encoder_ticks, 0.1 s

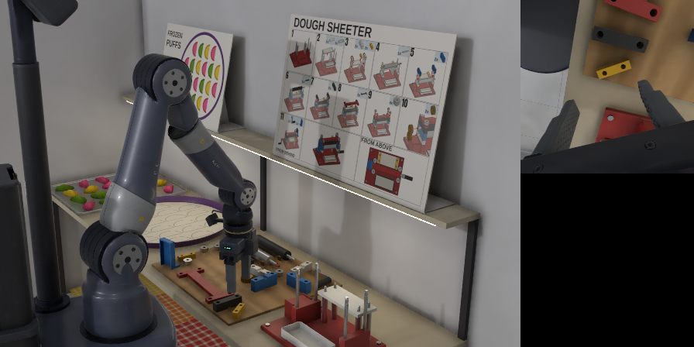R joints -13 26 116 -1 39 -118, 368 71 905, 0 -1 -100, 74 67 -1, 70. Torso joints 514. Base. Camera -226 -1352 1669, 40 87 -31, 91 -42 0
1896,2342,3365,2037,2487,705,70,514,0,0,2048

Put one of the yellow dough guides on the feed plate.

1876,2359,3356,2043,2474,687,70,514,0,0,2048
